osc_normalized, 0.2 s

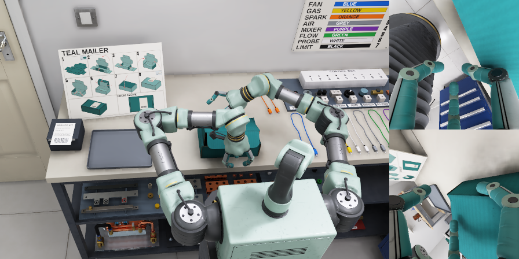R 609 47 925, 11 70 -70, -84 -31 -45, 89, tips 0 -52 147, 48 22 146, -45 26 147. L 377 -5 902, 5 -17 -98, 100 -3 6, 37, tips 0 24 146, 24 -14 146, -24 -14 147. Base. Camera -453 302 1977, 68 -11 -73, -12 -99 4

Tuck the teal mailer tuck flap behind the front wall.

[0.002, 0.001, -0.001, 0.000, 0.000, 0.000, -0.25, 0.000, 0.000, 0.000, 0.000, 0.000, 0.000, 0.000, 0.000, 0.000, 0.113, -0.021, -0.005, -0.001, 0.151, -0.012, 0.42, 0.000, 0.013, 0.002, 0.000, 0.000, 0.000, 0.000, 0.000, 0.000, 0.000, 0.000, 0.000]
